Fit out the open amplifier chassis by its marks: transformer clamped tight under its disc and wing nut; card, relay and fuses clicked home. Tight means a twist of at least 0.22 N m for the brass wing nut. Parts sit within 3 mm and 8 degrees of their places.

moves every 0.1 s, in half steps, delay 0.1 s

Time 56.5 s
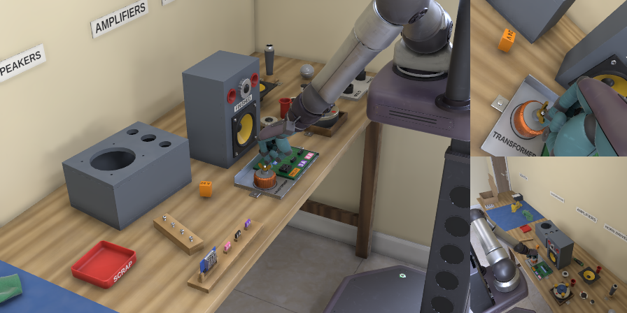C531 R512710590501600501413500549000t521544580i516552626m506544575r490540566l478539560e571588538

R444500498
R457500526i499504501
R477500548i499504501
R502500552
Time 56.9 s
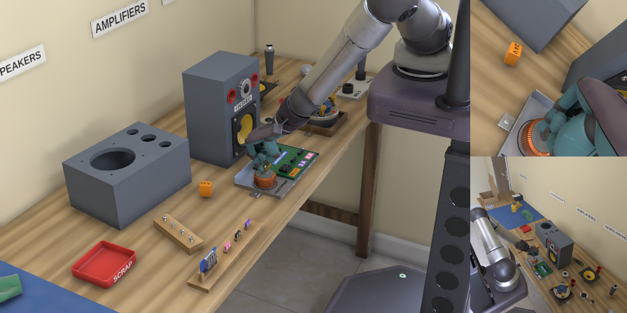C531 R503710589500600500412500548000t521544580i518546623m506544575r490540566l478539560e565588541

R528500546i499506502
R546498527i500501501
R554498504i499503501e533508474
R547500479i501493498
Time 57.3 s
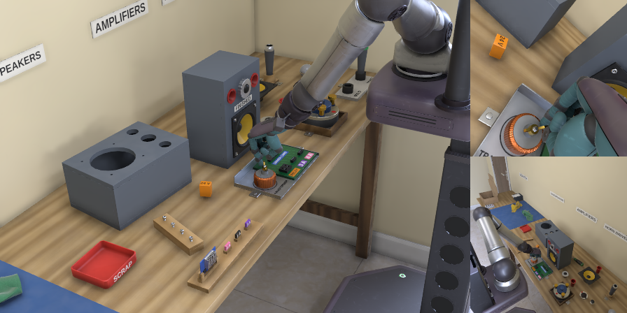C531 R508710595500600500412500548000t521544580i517552626m506544575r490540566l478539560e563588542

R529500458i501491497
R504500451i502489496
R479500453i502490496
R461498469i501494497
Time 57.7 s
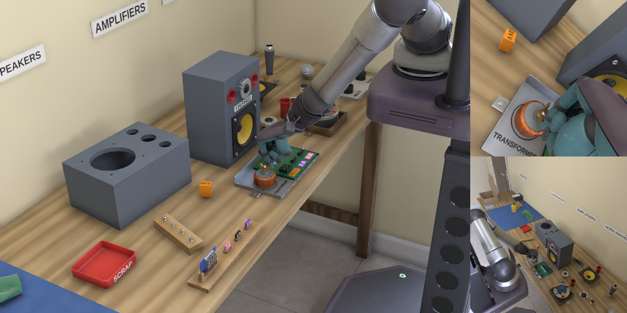C531 R512710589500600501413500548000t521544580i517546624m506544575r490540566l478539560e570589538

R448498492i501496498
R454500518i500498499
R467500540i500499500
R494500551
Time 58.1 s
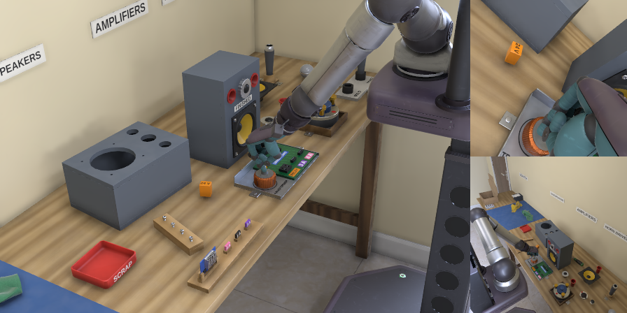C531 R504710588500600500412500548000t521544580i519536619m506544575r490540566l478539560e568588540

R519500551
R540500536
R555502520i499503501
R559504497i500502501
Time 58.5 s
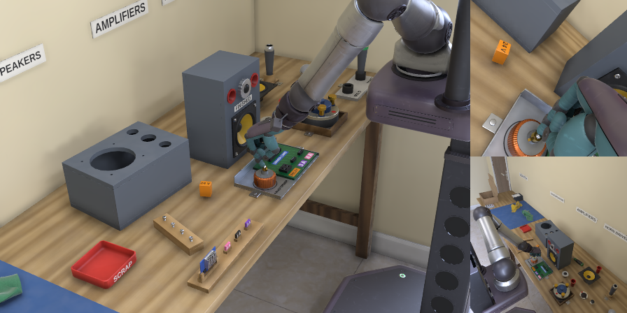C531 R505710593499600499412499548000t521544580i519540621m506544575r490540566l478539560e563587543

R549506473
R521502453500500500500i500497499
R491500450i500496498
R468500461i501495498
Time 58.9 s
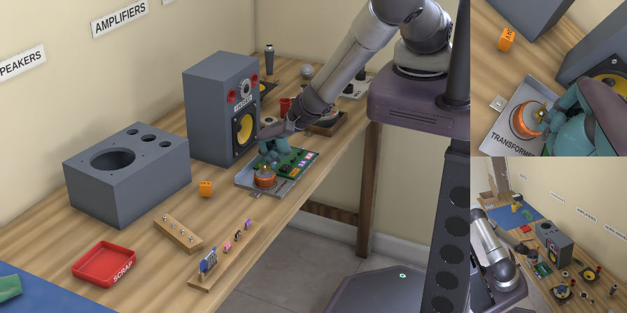C531 R512711590500600500413500549000t521544580i518543622m506544575r490540566l478539560e569588539

R453500482
R453500506
R464500533
R483500546i499500500e463504521
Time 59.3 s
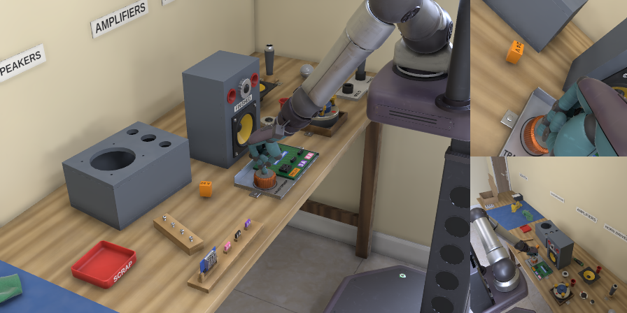C531 R505711587500600500413500549000t521544580i519538620m506544575r490540566l478539560e568588540

R509500547i499502501
R528500536i498508504
R543500519i498509504
R539500504i499507503
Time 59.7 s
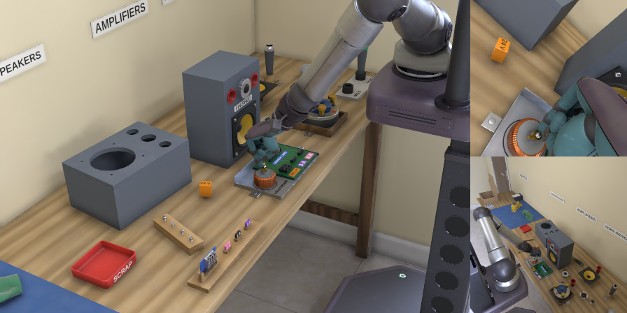C531 R505711594500600500413500548000t521544580i518545623m506544575r490540566l478539560e563588543

R529500499i500502501
hold
hold
Ri500497499
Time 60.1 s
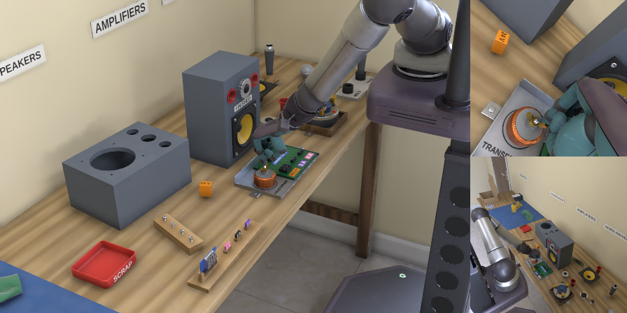C531 R509711594500600500413500549000t521544580i517552626m506544575r490540566l478539560e565589541

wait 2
R508500497
R511500495
R514500492i500496499
R513498491i501495498
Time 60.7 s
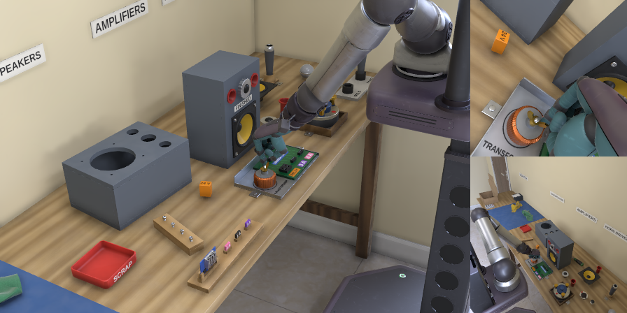C531 R509711593500600500413500549000t521544580i516553626m506544575r490540566l478539560e566589540

R511498488
R510498486i501493498
R506500484i501491497
R505498482
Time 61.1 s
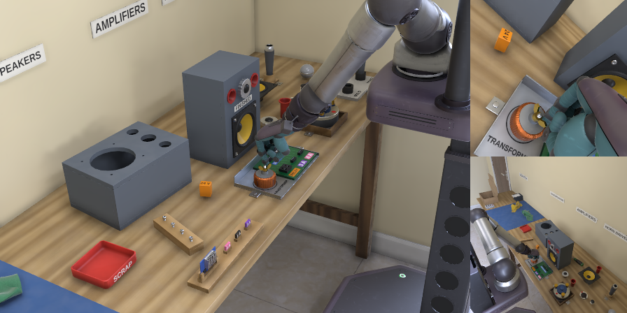C531 R511711592500600500413500549000t521544580i516553626m506544575r490540566l478539560e569589539

R500500483
R497498482i501493498
R495498482
R493498483i501494498
